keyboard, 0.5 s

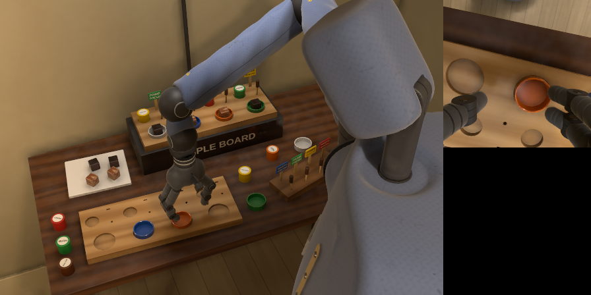R -139 1218 1120, -1 100 0, -88 -1 -47, 75, tips 0 -50 177, 15 48 178, -15 48 178. Base. Camera 1298, -2 66 75, 100 4 0

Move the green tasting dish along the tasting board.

> d70 r5 w26 q20
